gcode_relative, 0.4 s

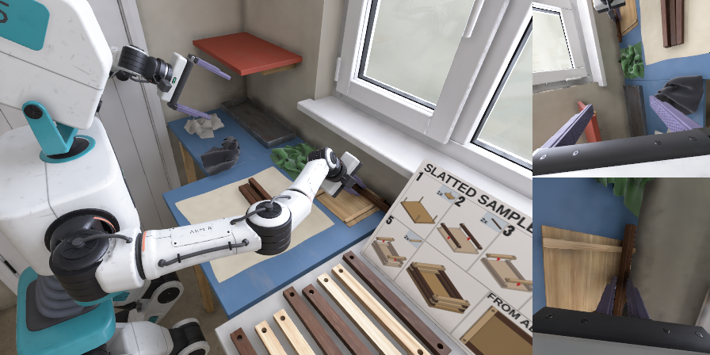R 789 -168 791, 70 0 -72, 72 0 70, 22. L 477 201 1047, 82 0 -57, -57 0 -82, 128. Base. Camera 147 -648 1452, 40 66 -63, 85 -52 -1

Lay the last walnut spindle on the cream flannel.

T1 G91 G1 X-17.7 Y0.2 Z1.0 A0.0 B0.0 C0.0 S21.1
